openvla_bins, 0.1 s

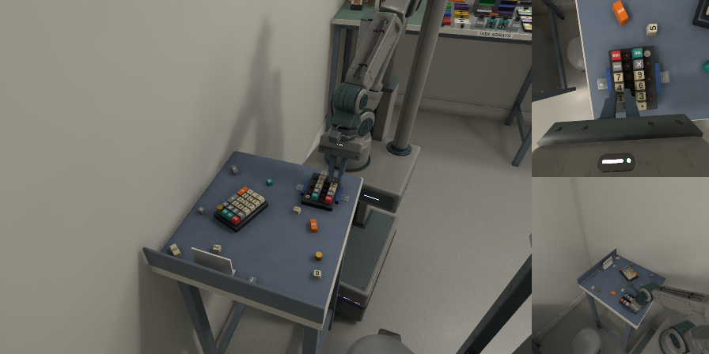R 194 3 993, -9 90 42, -92 -23 31, 14. Base. Camera 1563, -4 -75 -66

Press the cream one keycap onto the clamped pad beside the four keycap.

128 126 126 128 128 128 0 128 128 128
